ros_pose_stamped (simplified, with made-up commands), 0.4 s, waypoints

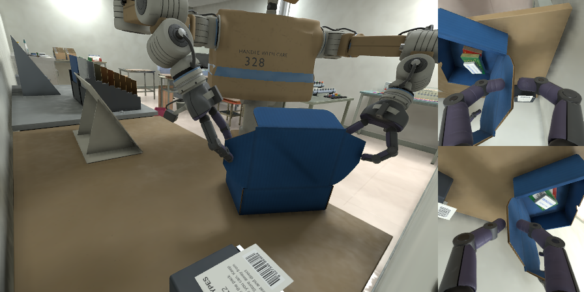R 515 -220 169, 15 53 -84, -93 36 6, 15, tips 0 -16 146, 0 15 146. L 506 95 155, 19 -51 -84, 90 44 -6, 16, tips 0 17 130, 0 -15 131. Base. Camera 928 -316 352, -91 16 -38, 14 99 8
right_pose: {position: {x: 0.5154, y: -0.2199, z: 0.1691}, orientation: {x: -0.532, y: 0.797, z: 0.185, w: 0.218}}
right_gripper: {position: 0.0150}
right_thumb: {thumb_x: 0.0000, thumb_y: -0.0161, thumb_z: 0.1459}
right_index: {index_x: 0.0000, index_y: 0.0155, index_z: 0.1465}
left_pose: {position: {x: 0.5064, y: 0.0946, z: 0.1551}, orientation: {x: 0.500, y: 0.818, z: -0.175, w: 0.225}}
left_gripper: {position: 0.0156}
left_thumb: {thumb_x: 0.0000, thumb_y: 0.0167, thumb_z: 0.1301}
left_index: {index_x: 0.0000, index_y: -0.0155, index_z: 0.1307}
base: {forward: 0.0000, left: 0.0000, turn_left: 0.000}

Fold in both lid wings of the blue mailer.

right_pose: {position: {x: 0.5151, y: -0.2163, z: 0.1685}, orientation: {x: -0.532, y: 0.797, z: 0.185, w: 0.218}}
right_gripper: {position: 0.0000}
right_thumb: {thumb_x: 0.0000, thumb_y: -0.0081, thumb_z: 0.1459}
right_index: {index_x: 0.0000, index_y: 0.0073, index_z: 0.1466}
left_pose: {position: {x: 0.5062, y: 0.0914, z: 0.1555}, orientation: {x: 0.500, y: 0.818, z: -0.175, w: 0.226}}
left_gripper: {position: 0.0034}
left_thumb: {thumb_x: 0.0000, thumb_y: 0.0112, thumb_z: 0.1301}
left_index: {index_x: 0.0000, index_y: -0.0074, index_z: 0.1308}
